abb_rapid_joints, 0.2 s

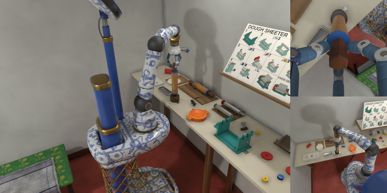R joints -12 17 32 83 -9 82 -153, 417 272 296, 1 0 -100, -95 -30 -1, 34, tips 0 -25 147, 21 12 146, -22 12 146. Torso joints 479. Base. Camera -307 -1069 945, 29 81 -51, 92 -38 -7
MoveAbsJ [-12.5,16.8,32.2,83.0,-9.0,82.3,-153.1], vmax, fine, tool0;
g_MoveTo 34.3;
Set_thumb [0.0,-25.4,146.8];
Set_index [21.4,12.3,146.1];
Set_middle [-22.2,12.4,146.2];
Set_torso [478.7];
Set_base [0.0,0.0,0.0];

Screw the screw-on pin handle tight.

MoveAbsJ [-12.4,16.8,32.2,83.1,-9.0,82.2,-153.8], vmax, fine, tool0;
g_MoveTo 34.5;
Set_index [21.4,12.4,146.1];
Set_middle [-22.3,12.4,146.2];
